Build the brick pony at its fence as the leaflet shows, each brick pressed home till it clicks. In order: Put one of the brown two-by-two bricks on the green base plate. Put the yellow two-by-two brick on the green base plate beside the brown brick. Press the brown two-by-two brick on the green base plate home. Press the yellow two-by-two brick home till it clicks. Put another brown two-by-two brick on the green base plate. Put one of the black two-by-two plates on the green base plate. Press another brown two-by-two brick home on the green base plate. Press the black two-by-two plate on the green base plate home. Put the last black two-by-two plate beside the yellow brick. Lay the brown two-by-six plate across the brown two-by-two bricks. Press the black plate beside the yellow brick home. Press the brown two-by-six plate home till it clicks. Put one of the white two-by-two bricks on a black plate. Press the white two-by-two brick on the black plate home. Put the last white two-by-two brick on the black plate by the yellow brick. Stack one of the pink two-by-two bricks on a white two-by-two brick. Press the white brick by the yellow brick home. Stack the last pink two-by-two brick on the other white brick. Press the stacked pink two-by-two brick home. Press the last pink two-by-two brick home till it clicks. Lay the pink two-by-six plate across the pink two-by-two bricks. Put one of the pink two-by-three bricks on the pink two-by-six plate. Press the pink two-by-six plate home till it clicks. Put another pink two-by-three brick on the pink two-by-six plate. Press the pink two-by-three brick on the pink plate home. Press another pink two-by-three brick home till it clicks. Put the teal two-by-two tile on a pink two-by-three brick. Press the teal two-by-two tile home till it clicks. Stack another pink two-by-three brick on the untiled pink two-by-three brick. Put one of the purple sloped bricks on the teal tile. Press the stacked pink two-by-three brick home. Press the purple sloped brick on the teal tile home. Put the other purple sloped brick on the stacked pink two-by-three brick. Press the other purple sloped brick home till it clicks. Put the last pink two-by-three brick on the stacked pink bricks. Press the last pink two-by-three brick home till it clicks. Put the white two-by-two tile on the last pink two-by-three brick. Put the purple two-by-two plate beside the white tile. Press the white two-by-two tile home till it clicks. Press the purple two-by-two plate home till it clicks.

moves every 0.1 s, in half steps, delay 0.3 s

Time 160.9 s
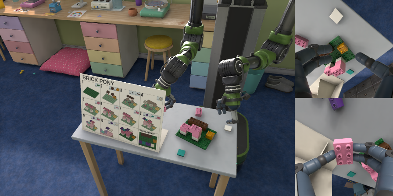C539 R507684451501600502594499533027t500478629i512522630m488522630e552638537 L577680429492600501526503403043t500531629i512471631m488471631e644636498

R579502444500448500500 L587512514498436503500
R573506450500452500500 L587516514498436503500
R563512456498460499500 L585518513498436503500
R546522469499470497500m500494497 L583520512498436503500
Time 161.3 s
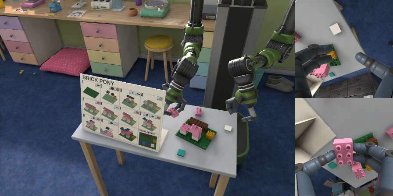C539 R521683441501600502580498561027t500478629i512522630m488522630e552638534 L591680430489599498560505420043t500531629i512471631m488471631e651637502

R527528481499482497500 L581520512496438502500
R514524492 L576520512497442501500
L567516512497448501500
L555514509497458501500
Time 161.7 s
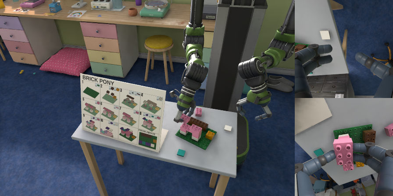C539 R531685433501600503562497578027t500478629i512522630m488522630e552637531 L606683432488599493585506447043t500531629i512471631m488471631e657638507

L542510508497468501500
L526506506500480500500
hold
L504500500
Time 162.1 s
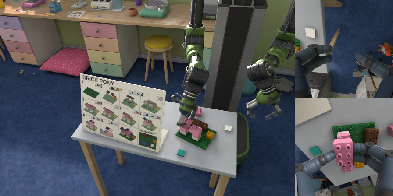C539 R533688432501600503559497581027t500478629i512522629m488522630e552637530 L617686434490599488597507476043t500531629i512471631m488471631e661638511

hold
hold
hold
hold
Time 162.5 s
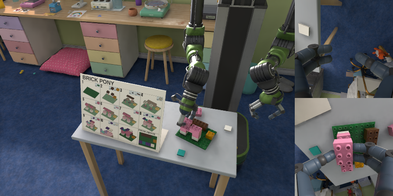C539 R533688432501600503559497581027t500478629i512522629m488522630e552637530 L621687434491599487599507485043t500531629i512471631m488471631e661638512

hold
R501498503 L498500503
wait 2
R501498503
hold
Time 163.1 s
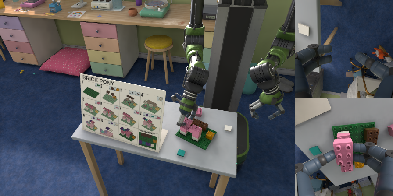C539 R533688432501600503559497581027t500478629i512522629m488522630e552637530 L621687434491599487599507485043t500531629i512471631m488471631e661638512

hold
R502502504496496502500
R505504503495494504500
R505510503
R503512502
R501516503
